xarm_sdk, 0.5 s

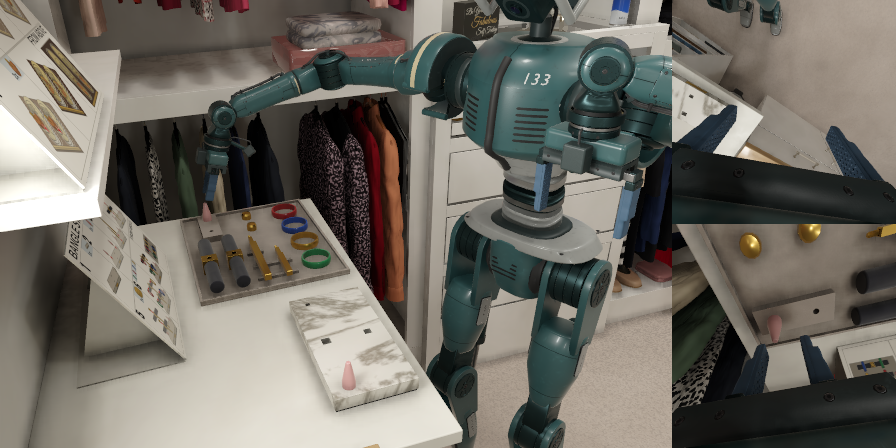R 417 -670 107, 28 -10 -96, 35 94 1, 40. L 308 266 336, 0 0 -100, 0 100 0, 110. Base. Camera 1034 617 710, -56 -69 -46, -77 64 -4
right.set_servo_cartesian([416.8, -670.1, 106.8, 179.7, 17.1, 159.2])
right.set_gripper_position(309)
left.set_servo_cartesian([308.1, 266.5, 335.5, -180.0, 0.1, -179.9])
left.set_gripper_position(850)
base.move(0.0, 0.0, 0.0)

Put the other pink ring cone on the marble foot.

right.set_servo_cartesian([421.1, -686.0, 100.1, 179.9, 17.3, 159.3])
left.set_servo_cartesian([308.1, 266.7, 335.4, -180.0, 0.0, -179.9])
